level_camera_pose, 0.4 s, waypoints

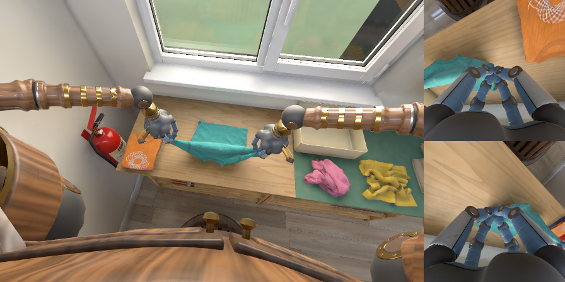R 227 803 374, -18 98 1, -93 -17 32, 4, tips 0 -12 180, 11 -1 180, -2 12 179, -11 -1 180. L -205 804 445, 17 98 -4, -95 15 -28, 2, tips 0 10 180, 12 -2 181, -1 -11 180, -8 0 182. Base. Camera 1810, 0 88 47, 100 0 0
R557701343482598501407483532004t500500500i500500500m500500500r500500500 L449701361517598496405515472002t500500500i500500500m500500500r500500500 B500500500

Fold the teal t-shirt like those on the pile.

R555706332482598498407484533000t500528481i460501469m502462471r539501470 L447706350516598492405513473000t500471480i458502468m501541468r542500467
